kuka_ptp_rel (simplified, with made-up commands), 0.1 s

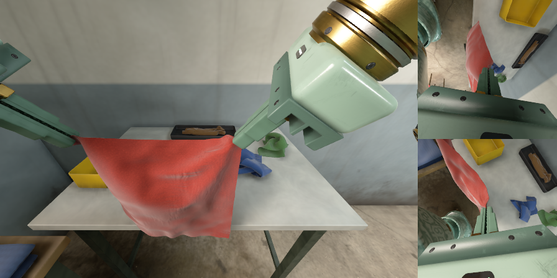R joints 119 27 -46 124 147 -129 -105, 393 -49 1143, 38 42 -83, 91 -35 24, 2. L joints 144 64 -73 126 157 -111 15, 394 204 1143, 38 -34 -86, 92 0 40, 2. Torso joints 188. Base. Head 0 32. Camera 226 0 1242, 85 0 -52, 0 -100 0

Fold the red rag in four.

R: PTP_REL {A1 -0.22, A2 -0.43, A3 0.42, A4 0.53, A5 0.36, A6 -0.98, A7 -2.44}
R: GRIP(1.4)
L: PTP_REL {A1 0.05, A2 0.23, A3 0.08, A4 0.41, A5 0.09, A6 0.10, A7 0.13}
L: GRIP(4.4)
